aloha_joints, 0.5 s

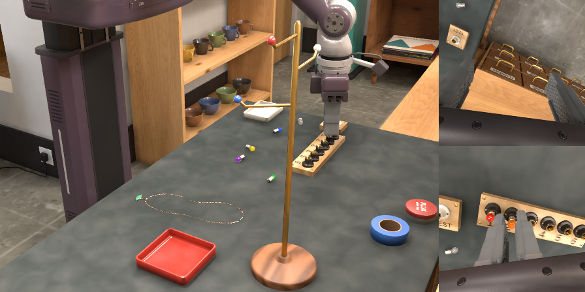R joints -11 79 4 45 0 50 166, 612 -77 49, 4 0 -100, 43 -90 1, 15. L joints -5 41 10 83 1 45 20, 528 150 202, 0 -1 -100, -28 96 -1, 94. Torso joints 775. Camera 945 -1073 526, -46 76 -45, 86 51 -1
[-0.079, 0.710, 0.182, 1.454, 0.014, 0.791, 0.350, 1.00, -0.201, 1.381, 0.067, 0.786, -0.004, 0.868, 2.902, 0.16, 0.775]

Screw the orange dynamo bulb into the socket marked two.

[-0.079, 0.710, 0.183, 1.455, 0.014, 0.791, 0.350, 1.00, -0.200, 1.362, 0.078, 0.792, -0.004, 0.873, 1.814, 0.16, 0.775]
